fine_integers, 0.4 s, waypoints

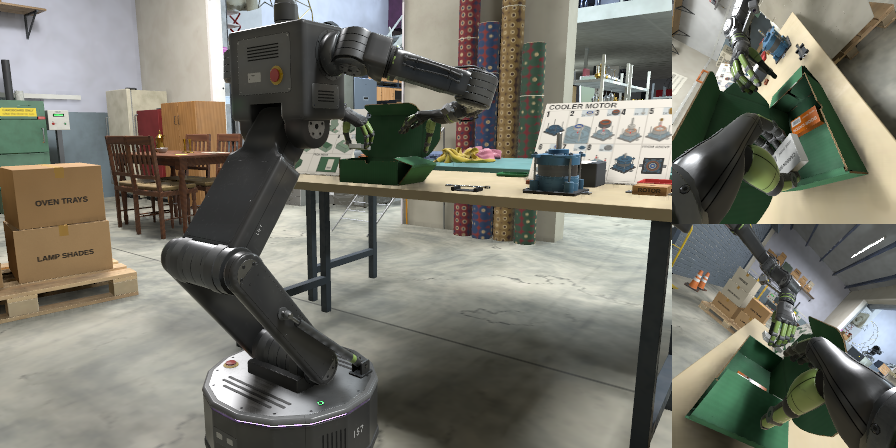R 488 -121 928, 2 55 -84, 0 84 55, 95, tips 15 -8 124, 21 102 125, 4 102 125, -12 103 121, -27 98 106. L 471 97 908, 27 0 -96, -21 98 -6, 43, tips 15 -16 125, 21 -74 126, 4 -75 125, -12 -71 122, -28 -71 109. Base. Camera -1024 -1040 968, 76 63 -18, 64 -77 -1
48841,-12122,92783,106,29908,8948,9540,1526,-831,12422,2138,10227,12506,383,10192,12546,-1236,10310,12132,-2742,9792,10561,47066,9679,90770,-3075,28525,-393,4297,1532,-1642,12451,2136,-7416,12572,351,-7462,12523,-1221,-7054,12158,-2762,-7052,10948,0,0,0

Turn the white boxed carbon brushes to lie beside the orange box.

49704,-13706,86130,86,29850,9579,9442,1533,-825,12426,2135,10245,12501,386,10208,12546,-1243,10249,12155,-2826,10127,10350,48796,5446,85059,17,28423,-477,2864,1432,-3442,12151,2031,-6388,12336,369,-6708,12264,-1256,-7011,12084,-2755,-7039,10946,0,-37,1
